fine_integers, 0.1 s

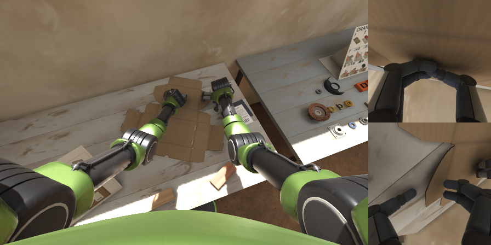R 674 -128 16, 33 40 -86, 4 90 44, 47, tips 0 -32 129, 12 32 131, -12 32 131. L 708 35 4, 53 -36 -76, 34 92 -20, 0, tips 0 2 126, 12 2 119, -12 -1 129. Base. Camera 90 1 902, 44 1 -90, 2 -100 0
67369,-12785,1581,1625,27524,6218,4732,0,-3225,12879,1152,3217,13098,-1151,3217,13098,70796,3521,380,3465,24568,-4000,0,0,156,12638,1151,179,11916,-1151,-135,12895,0,0,0

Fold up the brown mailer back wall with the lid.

67719,-11715,1307,1636,27536,6251,4840,0,-3321,12996,1151,3153,13095,-1152,3153,13095,70120,3794,-1364,3445,24575,-3984,0,0,-823,11947,1152,423,12608,-1151,576,12394,1,6,3
